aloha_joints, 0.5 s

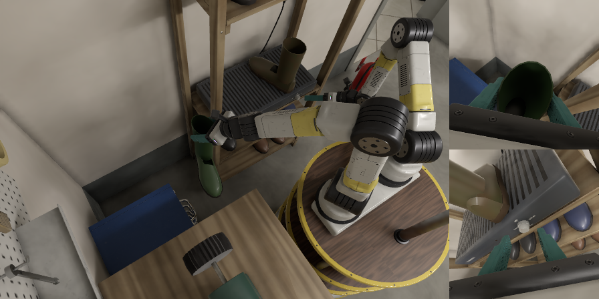R joints 25 54 -5 131 -51 -58 34, 569 -188 71, 71 42 -56, 0 -80 -60, 50. L joints -63 4 -97 129 54 3 -61, 532 441 385, 63 32 -71, 46 -89 1, 72. Camera 10 711 1397, 36 -26 -89, -54 -84 3
[-1.104, 0.077, -1.693, 2.250, 0.943, 0.053, -1.057, 0.65, 0.437, 0.947, -0.081, 2.293, -0.896, -1.013, 0.591, 0.45]

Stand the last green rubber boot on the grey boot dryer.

[-1.503, 0.206, -2.062, 2.316, 1.139, 0.120, -1.178, 0.58, 0.438, 0.947, -0.081, 2.294, -0.896, -1.013, 0.591, 0.45]
